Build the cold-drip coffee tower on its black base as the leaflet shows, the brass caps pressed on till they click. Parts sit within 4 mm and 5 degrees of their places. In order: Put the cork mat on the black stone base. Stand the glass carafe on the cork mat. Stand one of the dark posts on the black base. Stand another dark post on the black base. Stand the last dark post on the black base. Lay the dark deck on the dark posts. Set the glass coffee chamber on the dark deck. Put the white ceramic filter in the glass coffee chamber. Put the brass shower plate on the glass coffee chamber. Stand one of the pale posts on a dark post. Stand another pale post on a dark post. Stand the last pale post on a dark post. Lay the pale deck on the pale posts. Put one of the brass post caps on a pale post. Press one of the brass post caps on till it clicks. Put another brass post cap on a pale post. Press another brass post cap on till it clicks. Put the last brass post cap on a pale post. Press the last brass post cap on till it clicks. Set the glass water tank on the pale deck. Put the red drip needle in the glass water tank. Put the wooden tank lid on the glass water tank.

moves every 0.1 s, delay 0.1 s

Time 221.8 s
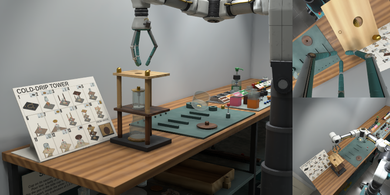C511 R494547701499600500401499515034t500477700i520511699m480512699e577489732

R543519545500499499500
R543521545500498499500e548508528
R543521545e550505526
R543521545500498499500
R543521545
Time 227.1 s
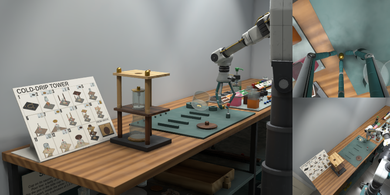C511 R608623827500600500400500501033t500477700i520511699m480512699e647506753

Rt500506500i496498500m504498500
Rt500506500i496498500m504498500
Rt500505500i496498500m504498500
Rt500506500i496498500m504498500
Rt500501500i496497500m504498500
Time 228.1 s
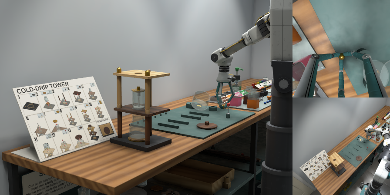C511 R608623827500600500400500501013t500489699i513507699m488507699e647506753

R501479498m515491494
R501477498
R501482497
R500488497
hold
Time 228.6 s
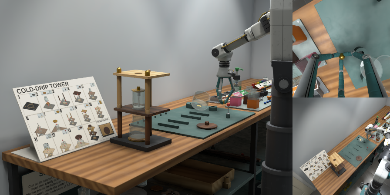C511 R608616827500600500400500501013t500489699i512507699m488507699e651502754

hold
R501498498
hold
R497494492
R490485483t500512496m516492494
R482476472
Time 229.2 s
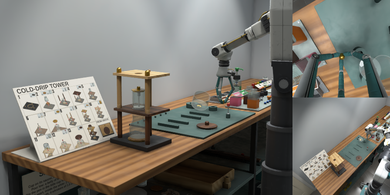C511 R607615826500600500400500501013t500489699i512507699m488507699e652502754

R475468462e516481502
R470465455
R467466451
R465470449499500500500
R465472449
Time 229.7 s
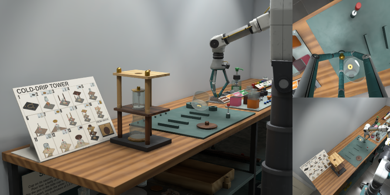C511 R594602808500600501400500501013t500489699i513507699m488507699e661493754

R464474448
R464474448
R464475447
R464475448
R464475448
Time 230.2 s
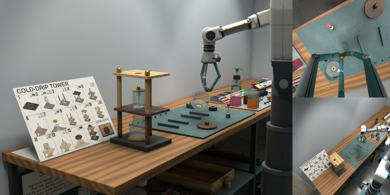C511 R578590786500600500400500501013t500489699i513507699m488507699e662491754

R464475448e482502503
R464475448i482490492e479502503
R463475447e476503503
R464475448e471503503
R464475448
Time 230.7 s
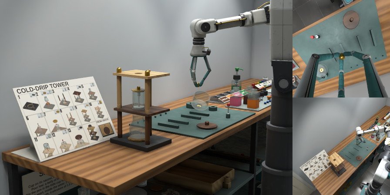C511 R562580763500600500400500501013t500489699i512507699m488507699e654492756

R464475448
R464475447
R464475448
R464475448
R464475448
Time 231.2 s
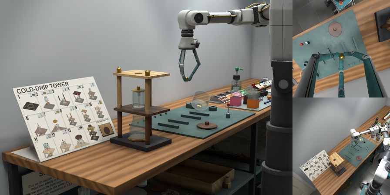C511 R545569740500600500400500501013t500489699i512507699m488507699e637494756

R464475447e454499493
R464475448
R464475448
R464475448
R464475448
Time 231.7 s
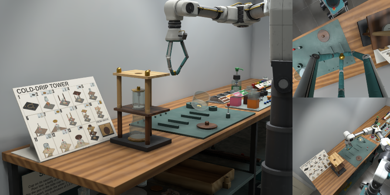C511 R528558717500600500400500501013t500489699i512507699m488507699e615495752

R465476448
R465475448e451490477
R466476449
R468477453
R474483461
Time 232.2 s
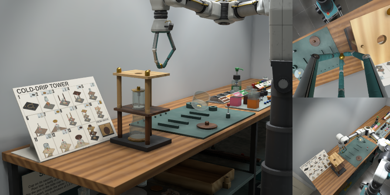C511 R512548695500600500400500501013t500489699i512507699m488507699e591491742

R480488470e477491484
R485493476e483485488
R485496477e484484488
R487497480
R492499487
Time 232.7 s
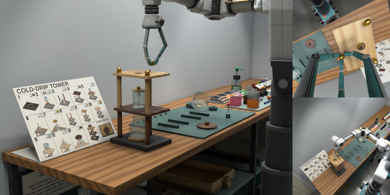C511 R503544682500600500400500501013t500489699i512507699m488507699e579486734

hold
hold
hold
hold
Rt501511497i481490492
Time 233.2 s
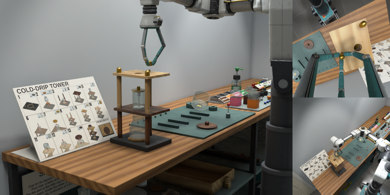C511 R502544680500600500400500501013t500489699i512507699m488507699e576485732

hold
R501500499
hold
hold
hold
